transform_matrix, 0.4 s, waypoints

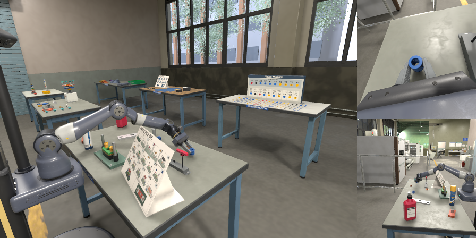R 738 -317 46, 20 -76 -62, -97 -25 0, 33. Base. Camera -31 -1090 580, 63 72 -29, 75 -67 -4
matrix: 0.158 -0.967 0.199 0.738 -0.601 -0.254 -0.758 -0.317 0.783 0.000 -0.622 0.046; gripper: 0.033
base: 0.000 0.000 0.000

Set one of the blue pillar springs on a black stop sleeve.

matrix: 0.143 -0.973 0.179 0.711 -0.606 -0.229 -0.762 -0.272 0.783 0.000 -0.622 0.101; gripper: 0.025
